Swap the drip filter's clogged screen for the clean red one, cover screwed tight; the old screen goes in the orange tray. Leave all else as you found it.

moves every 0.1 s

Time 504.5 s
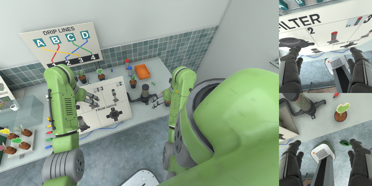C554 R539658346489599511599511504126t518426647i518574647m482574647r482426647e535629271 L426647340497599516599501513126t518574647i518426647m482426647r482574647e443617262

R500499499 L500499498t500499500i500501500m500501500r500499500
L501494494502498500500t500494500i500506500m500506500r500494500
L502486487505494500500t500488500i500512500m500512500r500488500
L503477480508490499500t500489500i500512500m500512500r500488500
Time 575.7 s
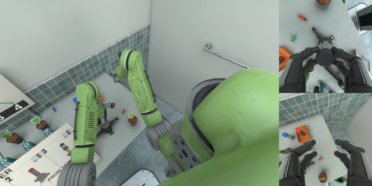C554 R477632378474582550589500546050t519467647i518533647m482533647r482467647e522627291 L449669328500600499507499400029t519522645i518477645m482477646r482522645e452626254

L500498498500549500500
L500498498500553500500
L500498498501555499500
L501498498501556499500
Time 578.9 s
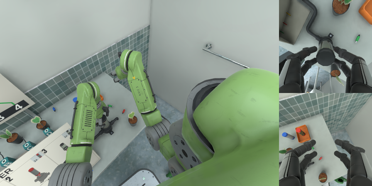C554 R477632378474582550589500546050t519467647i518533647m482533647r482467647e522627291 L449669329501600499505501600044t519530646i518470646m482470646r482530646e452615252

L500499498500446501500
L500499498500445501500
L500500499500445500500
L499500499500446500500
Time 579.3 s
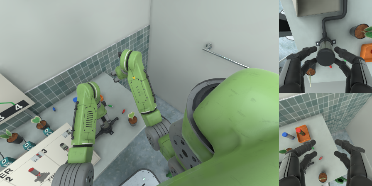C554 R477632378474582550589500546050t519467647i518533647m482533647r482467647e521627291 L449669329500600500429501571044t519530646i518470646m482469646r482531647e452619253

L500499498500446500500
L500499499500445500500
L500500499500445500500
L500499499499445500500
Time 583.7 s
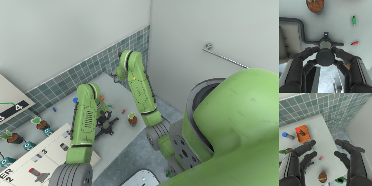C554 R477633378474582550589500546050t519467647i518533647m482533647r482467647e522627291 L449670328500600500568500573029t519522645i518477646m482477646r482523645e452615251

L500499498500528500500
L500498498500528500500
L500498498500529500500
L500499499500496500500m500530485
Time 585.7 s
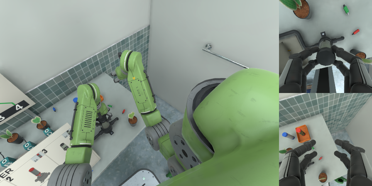C554 R477633378474582550589500546050t519467647i518533647m482533647r482467647e521627291 L449670328500600500587500550031t523522645i518475646m482481645r482522645e452614252

Lt499502500i500499500r500501500
Lt499502500i500499500m500498500r500501500
L499499500t499503500i500499499m500498500r500502500
L499497500t499506500i500496500m500493500r500506500
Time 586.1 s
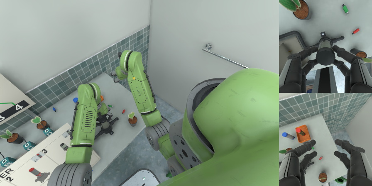C554 R477633378474582550589500546050t519467647i518533647m482533647r482467647e521627291 L449670329500600500588500548037t523525645i518472646m482478646r482524646e452614252

L499487500t498514501i500489500m500483500r500515501
L500475499501501500500t497513501m500481500r500514501
L500468496505500500500t497508501i500493500m500488500r500509500
L501467493510500500500t498502500m500497500r500503500
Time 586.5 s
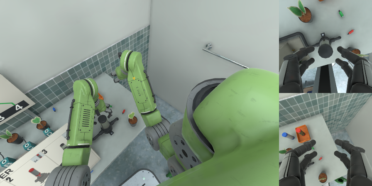C554 R477633378474582550589501546050t519467647i518533647m482533647r482467647e522627291 L449659328500600506588498547060t519539646i518462646m482460646r482538646e452611249

L501472491514500500500
L501478491516500500500
L500482491516500500500
L500482491516500500500
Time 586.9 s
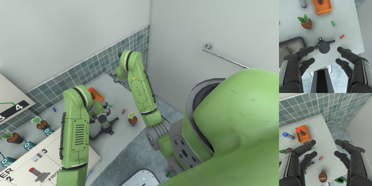C554 R477633378474582550589500546050t519467647i518533647m482533647r482467647e521627291 L449649326500596529588486545060t519538646i518462646m482462646r482538646e452616237

L501483492516500500500
L501484493515500500500
L501487494512500500500
L501491495508500500500
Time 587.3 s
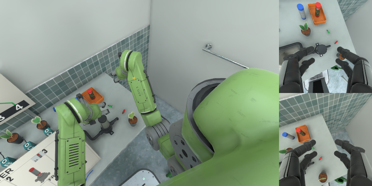C554 R477633378474582550589500546050t519467647i518533647m482533647r482467647e521627292 L449643324500588548588477542060t519538646i518462646m482462646r482538646e453621225

L501495497504500500500
hold
L500500499
hold
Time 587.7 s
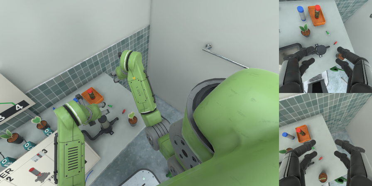C554 R477633378474582550589500546050t519467647i518533647m482533647r482467647e521627291 L449642323500587550588477541060t519538646i518462646m482462646r482538646e453621223

hold
hold
hold
hold
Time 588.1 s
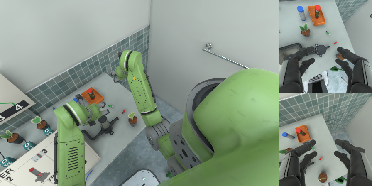C554 R477633378474582550589500546050t519467647i518533647m482533647r482467647e521627291 L449642323500587550588477541060t519538646i518462646m482462646r482538646e453622223

hold
hold
hold
hold
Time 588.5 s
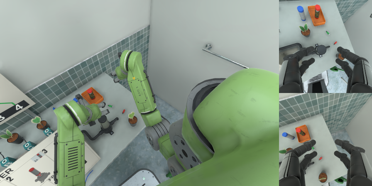C554 R477633378474582550589500546050t519467647i518533647m482533647r482467647e521627291 L449642323500587550588477541060t519538646i518462646m482462646r482538646e453621223

hold
hold
hold
hold
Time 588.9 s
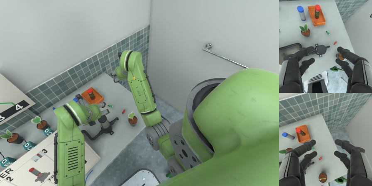C554 R477633378474582550589500546050t519467647i518533647m482533647r482467647e521627291 L449642323500587550588477541060t519538646i518462646m482462646r482538646e453622223

done
